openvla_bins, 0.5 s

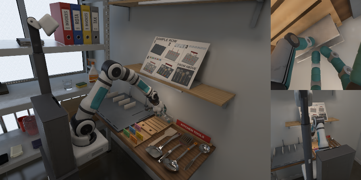R 226 204 1276, 41 67 62, 66 -68 30, 18, tips 0 -17 146, 113 -37 129, 10 14 147, -10 13 147, -113 -37 129. Base. Camera 748, 6 -91 -41

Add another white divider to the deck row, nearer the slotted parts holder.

129 140 135 128 128 128 27 128 128 128 128 128 128 127 128 129 128 128 128 128 128 128 128 128 128
